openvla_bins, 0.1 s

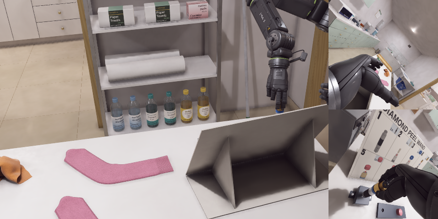R 377 -18 1264, 7 85 52, -23 52 -82, 18, tips 13 25 104, 20 56 105, 4 55 105, -8 34 49, -18 34 44. L 406 -72 930, -73 -31 61, 68 -45 58, 81, tips 13 10 103, 18 -89 104, 3 -89 105, -11 -90 102, -24 -88 86. Camera 1613, -6 -86 -50

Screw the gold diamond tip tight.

128 128 128 130 161 147 10 128 128 128 128 128 128 128 128 128 128 128 128 128 129 127 128 128 128 128 128 128 255 128 128 128 128 128 128 128 128 128 128 128 128 128 128 128
